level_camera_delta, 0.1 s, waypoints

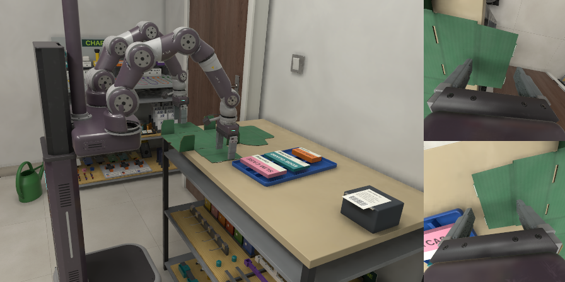R 76 511 1308, -2 100 6, -45 -6 89, 90. L -144 511 1735, 3 100 -5, -45 6 89, 89. Base. Camera 544, 1 34 94, 100 -4 0

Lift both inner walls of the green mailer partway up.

R495515510500500500500 L504514496500500499500 B500500500
